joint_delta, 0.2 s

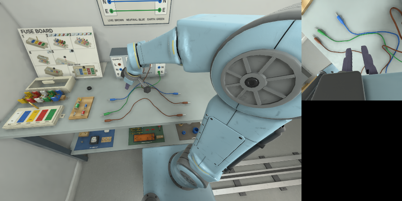R joints -43 3 -12 116 8 49 -58, 403 260 966, 19 37 -91, 89 -45 0, 22. Torso joints 349. Camera 15 178 1330, 62 -5 -78, -9 -100 0

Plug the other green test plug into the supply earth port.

R483521542504545510369503
